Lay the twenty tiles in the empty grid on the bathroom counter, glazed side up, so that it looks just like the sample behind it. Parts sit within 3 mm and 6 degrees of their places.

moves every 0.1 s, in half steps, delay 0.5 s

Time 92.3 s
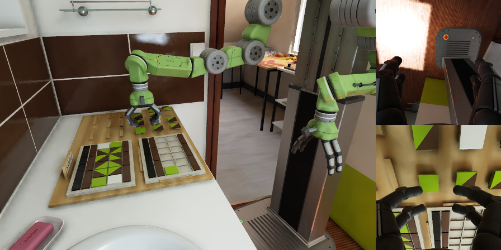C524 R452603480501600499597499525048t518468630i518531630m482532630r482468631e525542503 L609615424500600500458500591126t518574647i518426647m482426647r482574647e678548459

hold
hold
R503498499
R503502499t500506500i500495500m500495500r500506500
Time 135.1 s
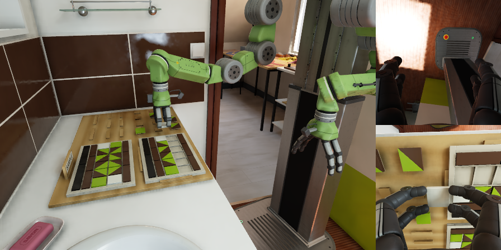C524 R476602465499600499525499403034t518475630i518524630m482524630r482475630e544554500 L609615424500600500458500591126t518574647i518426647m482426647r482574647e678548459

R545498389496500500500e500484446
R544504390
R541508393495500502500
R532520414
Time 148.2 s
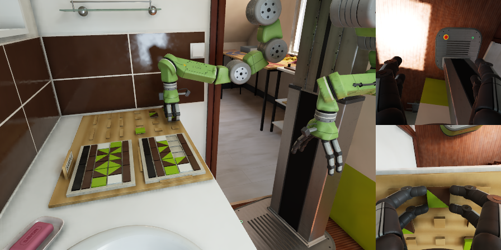C524 R481610507500600500525500403037t518473631i518526630m482526631r482474631e556558516 L609615424500600500458500591126t518574647i518426647m482426647r482574647e678548459

R503500499t500504499m500494498r500506498
R503490499
R501476496500498500500
R503466477499488502500
R508466454499474502500
R513472425498458499500e500478483 Le502500501
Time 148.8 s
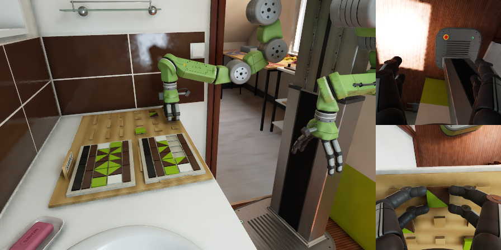C524 R481610507500600500525500403034t518474630i518524630m482525630r482475630e556558516 L609615424500600500458500591126t518574647i518426647m482426647r482574647e678548459

R515480405497444501500e496480477
R517490393497438501500e495490474
R516496390497438501500e492494471
R517500393497438503500e491494468
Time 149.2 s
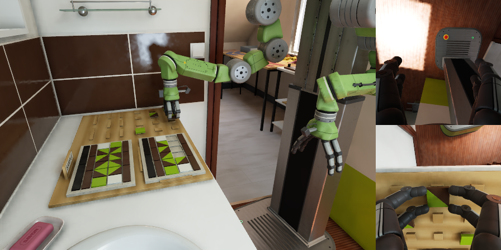C524 R481605503499600500531500405034t518474630i518524630m482525630r482475630e556555515 L609615424500600500458500591126t518574647i518426647m482426647r482574647e678548459

R516500395497438503500e489494468
R517500393497438503500e487494462
R515498392497438503500e484490459
R517498393497438503500
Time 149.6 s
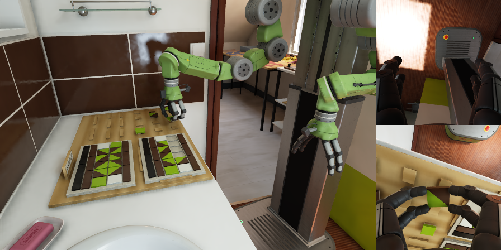C524 R484602483499600499565500424034t518474630i518524630m482525630r482475630e555552510 L609615424500600500458500591126t518574647i518426647m482426647r482574647e678548459

R516500395498440506500
R516504395498440506500
R516510396498440506500
R512520416497452503500
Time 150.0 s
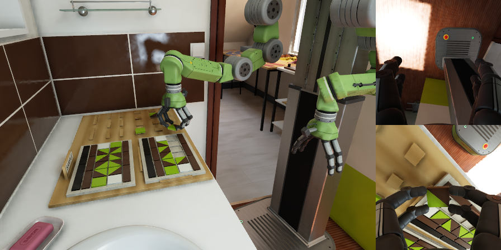C524 R487602461498600497592501461034t518474630i518524630m482525630r482475630e552551502 L609615424500600500458500591126t518574647i518426647m482426647r482574647e678548459

R510526444497468503500
R504520474497482501500
R500508494
hold
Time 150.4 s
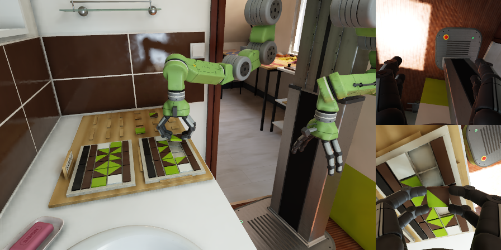C524 R490603438497600496600503504034t518474630i518524630m482525630r482475630e548548491 L609615424500600500458500591126t518574647i518426647m482426647r482574647e678548459

hold
hold
hold
R502504501499502502500
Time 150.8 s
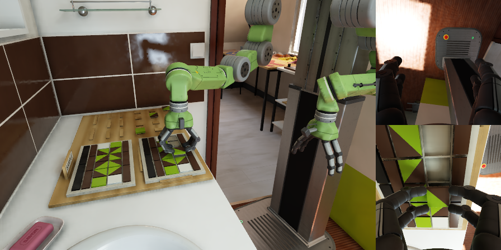C524 R492607427497600495597504525034t518474630i518524630m482525630r482475630e547548487 L609615424500600500458500591126t518574647i518426647m482426647r482574647e678548459

R503510503499502504500
R504512506
R502508505500500500500
R501504503506500496500
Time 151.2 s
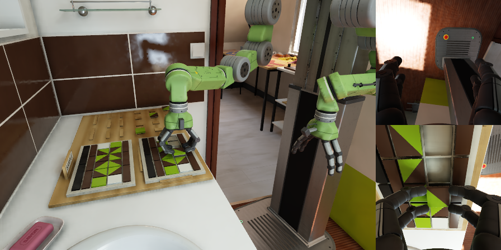C524 R492607428497600494597505525034t518474630i518524630m482525630r482475630e547548487 L609615424500600500458500591126t518574647i518426647m482426647r482574647e678548459

R500502500511500494500
R501502498510500496500
R500500500
R501498503501500498500
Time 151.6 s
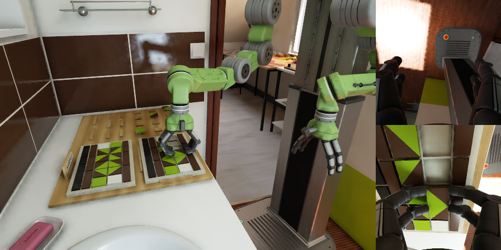C524 R492609428495600494597506525034t518474630i518524630m482525630r482475630e548550488 L609615424500600500458500591126t518574647i518426647m482426647r482574647e678548459

hold
hold
R500500500t500503499i500495498m500496499r500505498
R500500500t500501500i500498500m500499500r500502500
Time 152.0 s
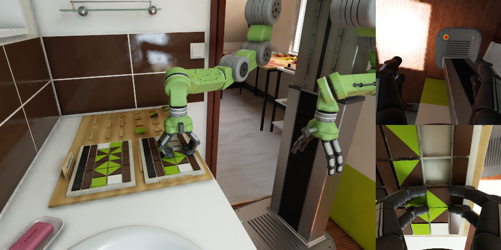C524 R492610428499600500597501525034t518474630i518524630m482524630r482475630e546547484 L609615424500600500458500591126t518574647i518426647m482426647r482574647e678548459

Rt500499500i500501500m500501500r500499500
Rt500498500r500498500
Rt500497500i500503500m500503500r500497500
Rt500494500i500507500m500506500r500494500
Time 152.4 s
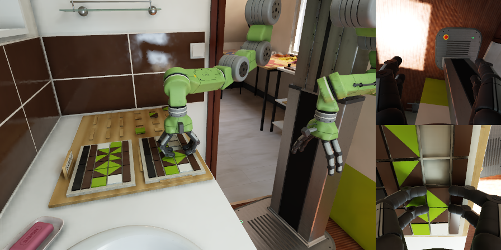C524 R492610428499600500597501525034t518474630i518524630m482525630r482475630e545547484 L609615424500600500458500591126t518574647i518426647m482426647r482574647e678548459

R501490503
R500478504500502500500m500505500r500496500
R493470523500510500500
R483466549500522500500
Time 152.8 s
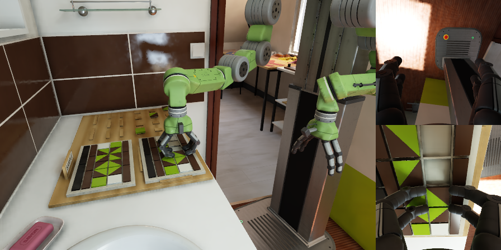C524 R492610428499600500597501525036t518473630i518525630m482526630r482474630e545547484 L609615424500600500458500591126t518574647i518426647m482426647r482574647e678548459

R471472579500538500500
R464480602500548500500
R459490613500554500500m500500501e503504553 Le502500501
R459496613500554500500
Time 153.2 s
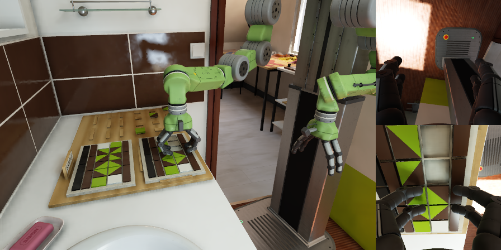C524 R492607429499600500597501524047t518468630i518531630m482531630r482469630e545547484 L609615424500600500458500591126t518574647i518426647m482426647r482574647e678548459

R460500611501554498500
R458500610503554499500
R458500610503554499500i500501501
R458500610502554501500
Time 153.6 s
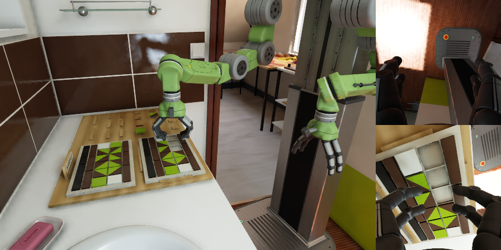C524 R484602449499600499600501490048t518468630i518531630m482532630r482469630e546547495 L609615424500600500458500591126t518574647i518426647m482426647r482574647e678548459

R460500611500554500500
R460500611500554500500
R460500611503554499500
R458500610503554499500
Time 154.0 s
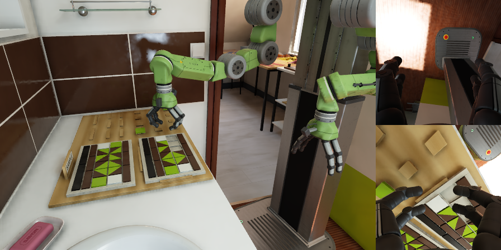C524 R476602472499600499588500453048t518468631i518532630m482532631r482469630e545549504 L609615424500600500458500591126t518574647i518426647m482426647r482574647e678548459

R458504610502554501500
R459514607502550501500e471498534
R468528584502540501500e475500529
R479536558502530501500
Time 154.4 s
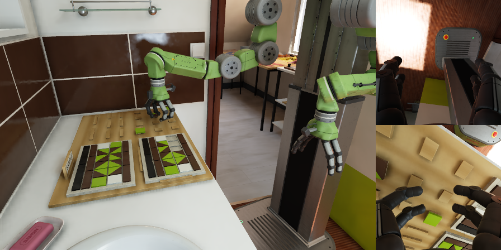C524 R468602493500600499567499425049t518468631i518532631m482532631r482469630e543550510 L609615424500600500458500591126t518574647i518426647m482426647r482574647e678548459

R491526529
R498508510501504503500
hold
hold
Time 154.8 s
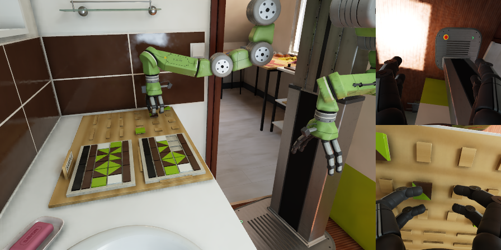C524 R459605517500600499532499405049t518468630i518532631m482532631r482469630e535550518 L609615424500600500458500591126t518574647i518426647m482426647r482574647e678548459

R501498498500500500500
hold
R501502498t500505500i500494500m500495500r500505501
R501510498500498500500t500511500i500489500m500489500r500510501
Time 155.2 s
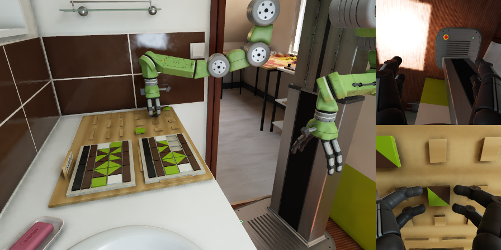C524 R458609521500600500525500403049t518468630i518532631m482532631r482469630e535551520 L609615424500600500458500591126t518574647i518426647m482426647r482574647e678548459

R501510498t500501500i500497499m500498499r500502500
R503504499t500504499i500494498m500493498r500507498
Rt500499500i500498499m500498499r500502499
Rt500503499i500494499m500494499r500506498
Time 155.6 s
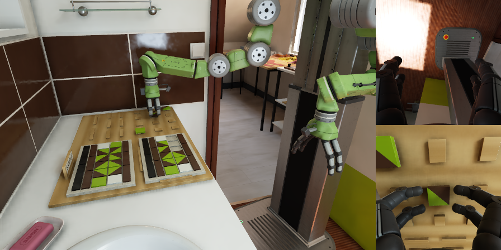C524 R457609521500600500525500403049t518468631i518532631m482532631r482469630e534551520 L609615424500600500458500591126t518574647i518426647m482426647r482574647e678548459

Ri500495499r500506498
hold
Rt500503499i500495498m500494498
Ri500494498m500493498r500507498
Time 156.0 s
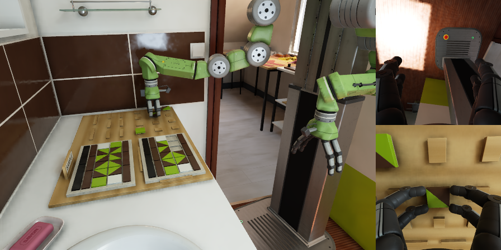C524 R457610521500600500526500403035t518474630i518525630m482525630r482475630e534551520 L609615424500600500458500591126t518574647i518426647m482426647r482574647e678548459

R502494501i500493498r500508498
R502482501m500493497
R505470487500494500500r500508497
R514466465500482500500t500504498
R526468435499466502500
R537474407497450501500
R545484393497440501500
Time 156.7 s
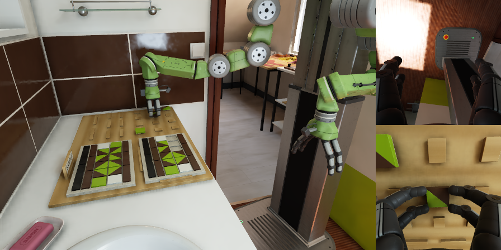C524 R458610521500600500526500403034t518474630i518524630m482524630r482475631e535551520 L609615424500600500458500591126t518574647i518426647m482426647r482574647e678548459

R547492387497438501500
R545498387497438501500
R545498387497438501500
R545500389497438503500
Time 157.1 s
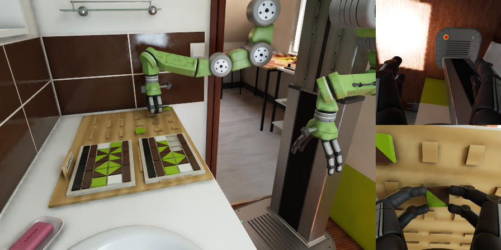C524 R461603512499600499542500409034t518474631i518524630m482524630r482475631e539550516 L609615424500600500458500591126t518574647i518426647m482426647r482574647e678548459

R545498389497438503500
R545498389499438504500e513494467
R545498389499440504500e510490465
R545502387497440503500e509494462
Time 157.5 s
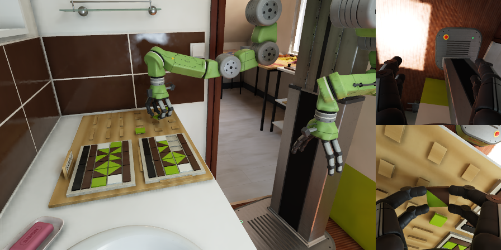C524 R469602491499600498574500433034t518474630i518524630m482524630r482475631e544550510 L609615424500600500458500591126t518574647i518426647m482426647r482574647e678548459

R545508389497440503500e505498461
R539514403499446504500e504498463
R529526428499458504500
R518526455497474503500
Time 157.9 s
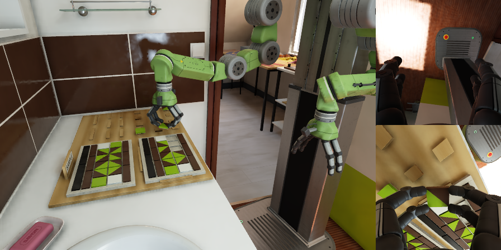C524 R479602464497600497597502477034t518474630i518524630m482524630r482475631e548549502 L609614424500600500458500591126t518574647i518426647m482426647r482574647e678548459

R507514481497490501500
hold
hold
hold
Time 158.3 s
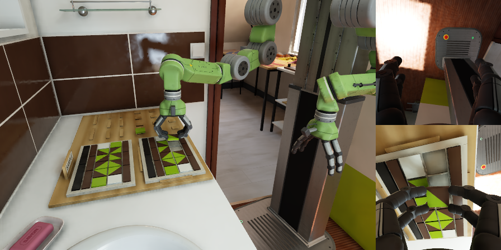C524 R488604442497600495598504518034t518474630i518524630m482524630r482475631e549549494 L609615424500600500458500591126t518574647i518426647m482426647r482574647e678548459

hold
R501506503500502500500
R502512505499504502500
R502512505
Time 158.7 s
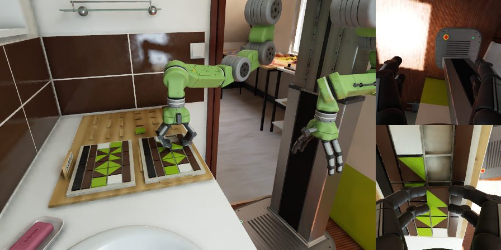C524 R489607438496600494596505526034t518474630i518524630m482524630r482475631e549549493 L609615424500600500458500591126t518574647i518426647m482426647r482574647e678548459

R502508505500502500500
R501506503506500496500
R500504500512500492500
R501502498511500494500
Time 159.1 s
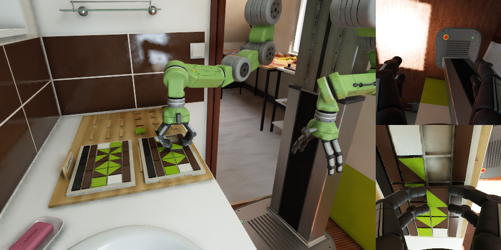C524 R489608438496600494597505525034t518474630i518524630m482524630r482475631e549550493 L609615424500600500458500591126t518574647i518426647m482426647r482574647e678548459

R500500500
hold
hold
Rt500502499i500495498m500495498r500506497
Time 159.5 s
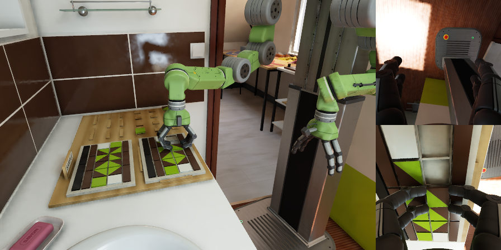C524 R489610439497600496597503524034t518474630i518524630m482524630r482475631e547549491 L609615424500600500458500591126t518574647i518426647m482426647r482574647e678548459

Rt500501499i500498499m500498499r500502499
Rt500499500i500501500m500501500r500499500
Rt500498500i500502500m500502500
Rt500497500i500503500m500503500r500498500
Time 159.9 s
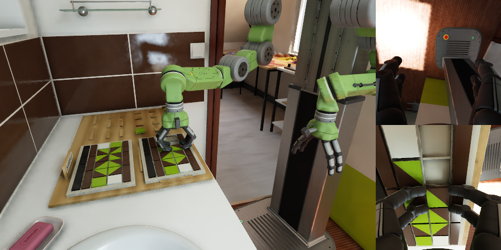C524 R489610439500600500597500524034t518474630i518524630m482524630r482475631e546548490 L609615424500600500458500591126t518574647i518426647m482426647r482574647e678548459

R502498501t500495500i500507500m500506500r500494500
R502490501t500495500i500507500m500506500r500494500
R500480504500502500500t500497500r500495500
R496470526500510500500
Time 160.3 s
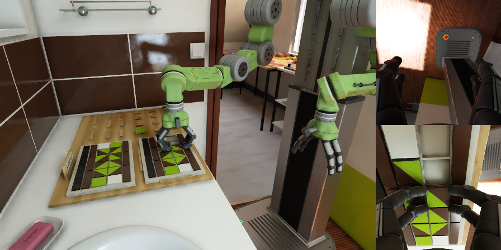C524 R489610439500600500597500524034t518474630i518524630m482524630r482475631e546548490 L609615424500600500458500591126t518574647i518426647m482426647r482574647e678548459

R491466555500522500500
R483472590500536500500
R479480617500548500500
R478490629500554500500
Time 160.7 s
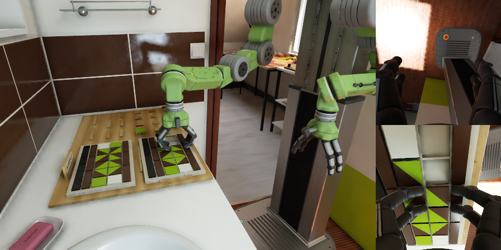C524 R489609439500600500597500524046t518468630i518530630m482530630r482470631e547548491 L609615424500600500458500591126t518574647i518426647m482426647r482574647e678548459

R478496629501554498500
R477500627501554498500
R477500628503554499500e512502541
R477500628503554499500e509500538
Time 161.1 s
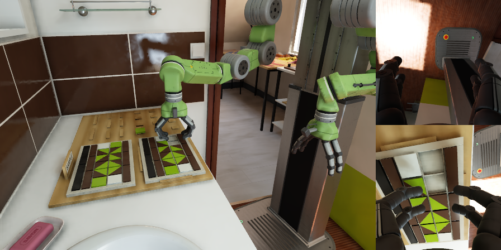C524 R487603449499600500600501509048t518468630i518532630m482532630r482468631e548548496 L609615424500600500458500591126t518574647i518426647m482426647r482574647e678548459

R477500628502554501500e504502534
R477502628502554501500e498504532
R477500628503554499500e490502530
R477500628503554499500e484500530
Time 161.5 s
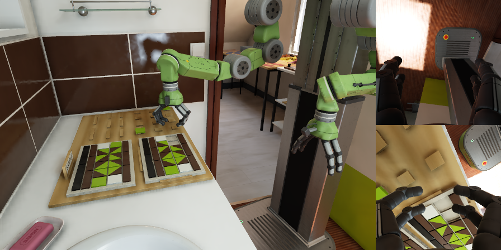C524 R483602476500600499596500471048t518468630i518532630m482532630r482468631e552550508 L609615424500600500458500591126t518574647i518426647m482426647r482574647e678548459

R477502628503554499500e478498532
R477508628502554501500
R477514622502552501500
R482528598502542501500
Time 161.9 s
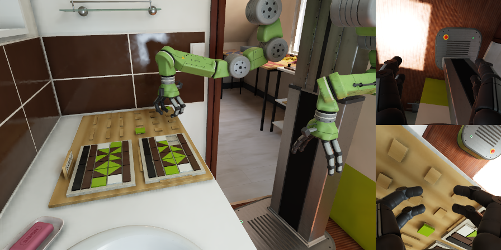C524 R478602506499600499574500433048t518468630i518532630m482532630r482468631e553551517 L609615424500600500458500591126t518574647i518426647m482426647r482574647e678548459

R487536570502530501500
R495528535502516501500
hold
hold
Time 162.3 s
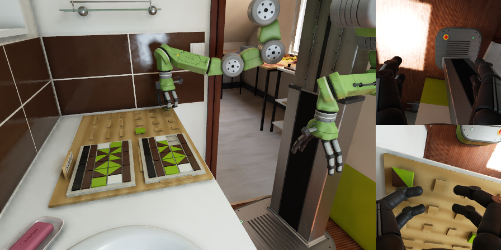C524 R473603533500600499543499410048t518468630i518532630m482532630r482468631e548551524 L609615424500600500458500591126t518574647i518426647m482426647r482574647e678548459

hold
hold
hold
hold
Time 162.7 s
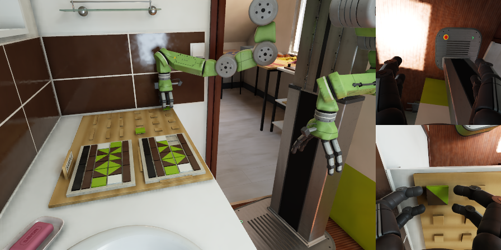C524 R471609545500600499525499403048t518468630i518532630m482532630r482468631e545553527 L609614425500600500458500591126t518574647i518426647m482426647r482574647e678548459

R501500498
hold
hold
R501498498
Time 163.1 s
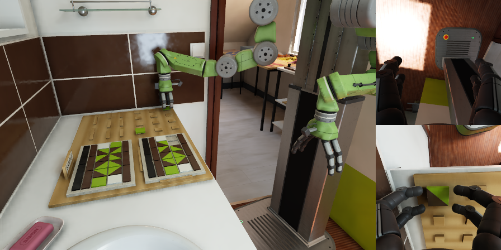C524 R471609545500600500525500403048t518468630i518532630m482532630r482468631e545553527 L609615424500600500458500591126t518574647i518426647m482426647r482574647e678548459

hold
R500502500t500505500i500494500m500495500r500506500
R500508500t500511500i500489500m500489500r500511500
R500510500t500501500i500497499m500498499r500502499
R500504500t500503499i500494498m500494498r500506498
Rt500499500i500498500m500498500r500502500
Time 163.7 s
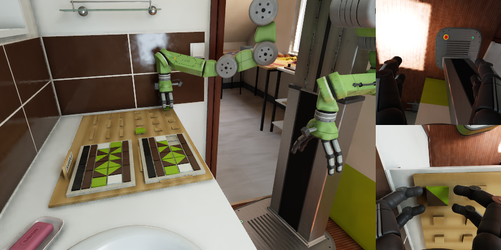C524 R471609545500600500525500403048t518468630i518532630m482532630r482468631e545553527 L609615424500600500458500591126t518574647i518426647m482426647r482574647e678548459

Rt500503499i500495499m500495499r500506499
Ri500495499m500495499r500506499
hold
Rt500502499m500494498r500506498
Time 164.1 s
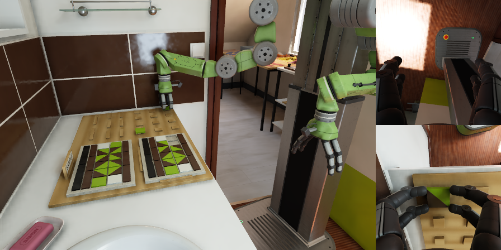C524 R471610545500600500526500403037t518473630i518526630m482526630r482474630e545554527 L609615424500600500458500591126t518574647i518426647m482426647r482574647e678548459

Rt500503499i500494498m500493498r500507498
R502494501i500493498
R502482501
R503470486r500508497
R506466464i500494498
R512468434498500499500
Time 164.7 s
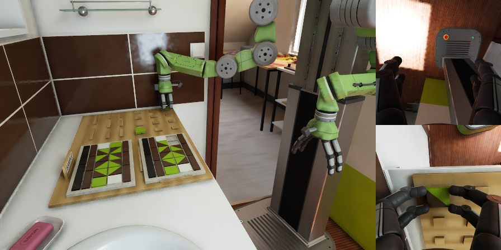C524 R471610545500600500525500403034t518474630i518524630m482525630r482475630e545554527 L609615424500600500458500591126t518574647i518426647m482426647r482574647e678548459

R516474407
R520484390497500501500
R521494383
R521500383
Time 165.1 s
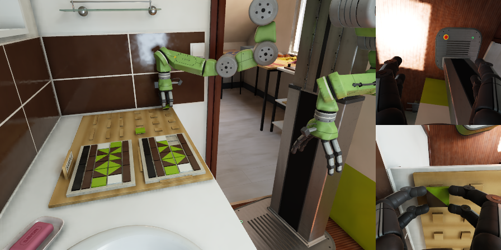C524 R471606543500600500525500403034t518474630i518524630m482524630r482475631e546553527 L609614424500600500458500591126t518574647i518426647m482426647r482574647e678548459

R520500385496500500500e515504474
R520500385e512502475
R520500385e507504473
R520498385497500501500e502504473
